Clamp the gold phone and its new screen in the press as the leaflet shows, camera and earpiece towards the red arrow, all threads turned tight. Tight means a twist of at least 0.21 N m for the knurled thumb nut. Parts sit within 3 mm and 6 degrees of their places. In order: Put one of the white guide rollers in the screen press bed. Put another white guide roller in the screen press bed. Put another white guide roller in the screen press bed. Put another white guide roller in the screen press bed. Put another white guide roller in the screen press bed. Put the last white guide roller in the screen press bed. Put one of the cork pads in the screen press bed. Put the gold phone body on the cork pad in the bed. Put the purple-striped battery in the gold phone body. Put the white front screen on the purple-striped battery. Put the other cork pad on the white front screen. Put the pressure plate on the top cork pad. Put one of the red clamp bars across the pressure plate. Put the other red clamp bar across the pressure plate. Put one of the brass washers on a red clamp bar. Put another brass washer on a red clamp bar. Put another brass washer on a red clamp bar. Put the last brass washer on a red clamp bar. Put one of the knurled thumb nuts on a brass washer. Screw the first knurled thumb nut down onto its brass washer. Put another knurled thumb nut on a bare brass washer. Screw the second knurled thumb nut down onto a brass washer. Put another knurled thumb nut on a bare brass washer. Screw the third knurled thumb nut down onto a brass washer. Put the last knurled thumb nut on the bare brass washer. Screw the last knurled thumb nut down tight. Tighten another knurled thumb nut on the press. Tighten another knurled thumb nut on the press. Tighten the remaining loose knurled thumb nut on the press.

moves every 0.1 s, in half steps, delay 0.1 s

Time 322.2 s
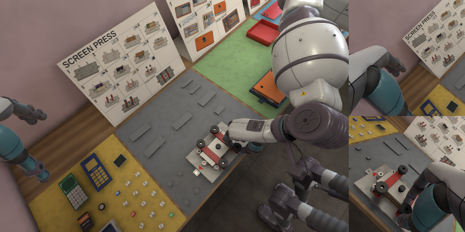C561 R536644299501600499417501556011t523536653i524579655m509555579e586576395 L421580283500600500543500410119t521514652i530370654m506370654e497554172

R502500504502524500500e484436471
R502500504500524498500e486456475
R502500504500524498500e486462473 Le500496500
R502500504502526498500e484456469
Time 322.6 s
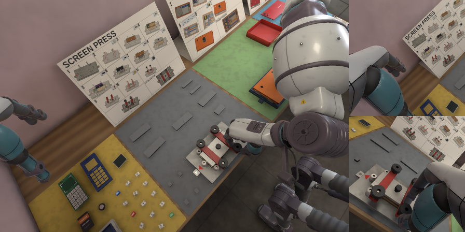C561 R536644299500600499426501568011t522536653i524579655m509555579e583568390 L421580283500600500543500410119t521514652i530370654m506370654e497553172

R502500504502526498500
R502498504502522498500e485510485
R502500504500514498500
R502500504
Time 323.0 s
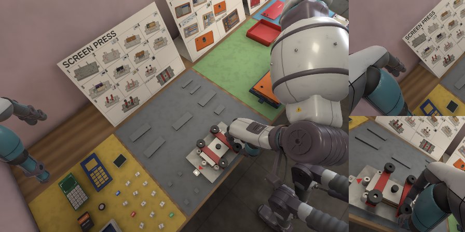C561 R536644299500600499439501579011t522535653i524578655m509555579e580564386 L421580282500600500543500410119t521514652i530370654m506370654e498554172

hold
hold
R500500500500500500500
hold
